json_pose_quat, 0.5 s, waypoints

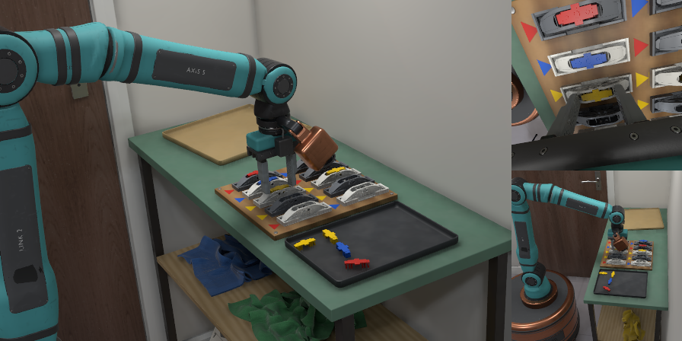R 623 84 48, 0 0 -100, 100 6 0, 53. Camera -30 -1305 761, 36 84 -40, 90 -43 -9
{"arm": {"position": [0.623, 0.084, 0.048], "rotation": [0.000, -0.684, -0.730, 0.001], "gripper": 0.053}}

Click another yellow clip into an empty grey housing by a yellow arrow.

{"arm": {"position": [0.625, 0.024, 0.075], "rotation": [0.000, -0.694, -0.720, 0.001]}}
